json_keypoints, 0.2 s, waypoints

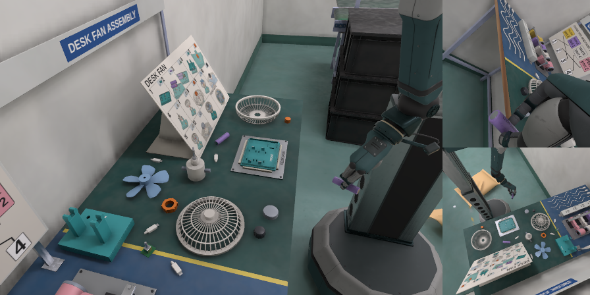R 299 -295 85, -5 -25 -97, 80 -59 11, 5, tips 15 32 124, 16 60 125, 7 45 62. Base. Camera 851 -446 608, -74 -24 -63, -28 96 -4
{"arm": {"points": [305.6, -265.6, 201.5, 289.0, -287.9, 84.1, 309.1, -302.7, 86.7], "thumb": [15.4, 32.4, 124.2], "index": [15.6, 59.9, 125.4], "middle": [6.9, 45.2, 62.5]}, "base": [0.0, 0.0, 0.000]}

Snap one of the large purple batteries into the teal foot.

{"arm": {"points": [305.4, -266.0, 201.5, 291.0, -289.7, 84.3, 307.0, -301.5, 86.4], "thumb": [16.1, 41.8, 121.6], "index": [17.2, 49.2, 122.0], "middle": [6.8, 45.2, 62.4]}, "base": [72.7, -8.3, -0.233]}
